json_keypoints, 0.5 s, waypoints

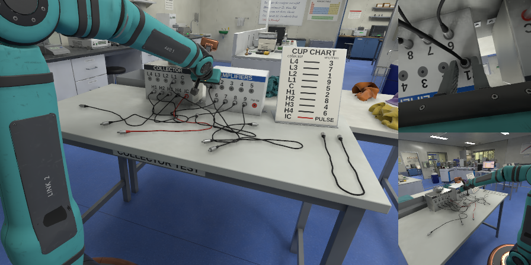R 789 -141 113, 81 -3 -58, 4 100 0, 23. Camera -182 -386 364, 86 26 -43, 30 -95 3
{"arm": {"points": [691.2, -136.9, 182.7, 788.1, -162.2, 113.1, 789.6, -119.0, 113.1]}}

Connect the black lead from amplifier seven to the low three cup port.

{"arm": {"points": [659.5, -136.8, 213.0, 756.2, -161.8, 143.1, 757.8, -118.6, 143.2]}}
